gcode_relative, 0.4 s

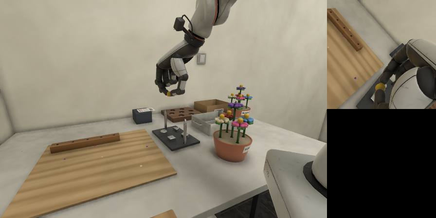R 480 -216 260, 2 0 -100, 91 -42 1, 4, tips 25 48 154, 26 82 157, 9 64 92, -14 60 82, -31 58 74. Base. Camera 290 298 365, 37 -89 -27, -92 -38 -1

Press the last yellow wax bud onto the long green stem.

G91 G1 X-84.4 Y-44.4 Z0.3 A0.1 B0.2 C0.5 S0.5
